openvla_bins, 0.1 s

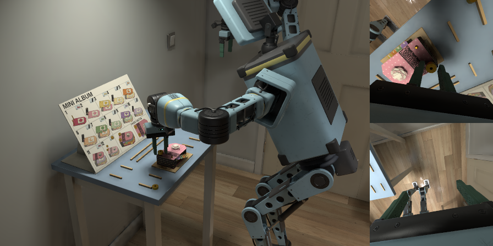R 221 -382 2002, 0 90 44, 45 -39 80, 110. L -97 111 1483, 0 90 44, -97 11 -22, 31. Base. Camera 813, 0 -90 -44

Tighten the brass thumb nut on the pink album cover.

128 128 128 128 128 128 255 128 128 128 128 89 109 73 128 128 128
